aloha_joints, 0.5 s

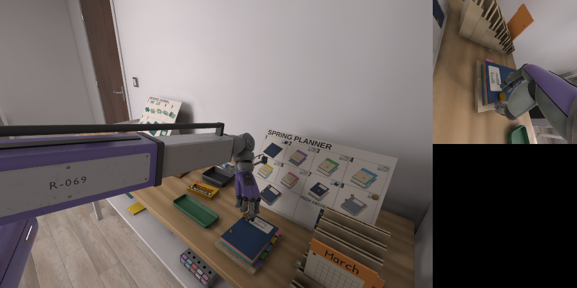R joints -17 79 221 -28 -105 122, 667 91 58, -11 2 -99, -32 -95 2, 32, tips 16 23 122, 23 70 123, 6 71 123, -8 31 77, -18 32 68. Torso joints 693. Base. Camera 321 -305 517, 46 80 -38, 87 -49 1
[-0.289, 1.377, 0.221, -0.489, -1.840, 2.132, 0.35, 0.016, 0.023, 0.122, 0.023, 0.070, 0.123, 0.006, 0.071, 0.123, -0.008, 0.031, 0.077, -0.018, 0.032, 0.068, 0.693, 0.000, 0.000, 0.000]

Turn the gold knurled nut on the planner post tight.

[-0.314, 1.335, 0.096, -0.684, -1.141, 1.241, 0.35, 0.015, 0.024, 0.122, 0.023, 0.070, 0.122, 0.006, 0.071, 0.123, -0.008, 0.031, 0.077, -0.018, 0.032, 0.071, 0.693, 0.000, 0.000, 0.000]
